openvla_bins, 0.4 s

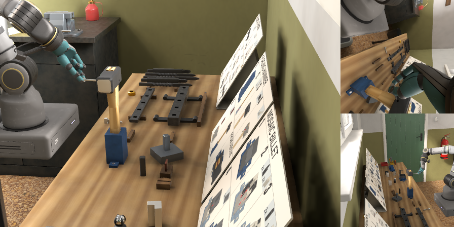R -234 -96 1293, 55 83 11, 19 -25 95, 1, tips 15 29 105, 15 48 106, 5 38 53. Camera 1396, -2 -93 -36

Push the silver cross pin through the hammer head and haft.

135 128 126 129 121 125 0 128 128 128 128 128 128 128 128 128
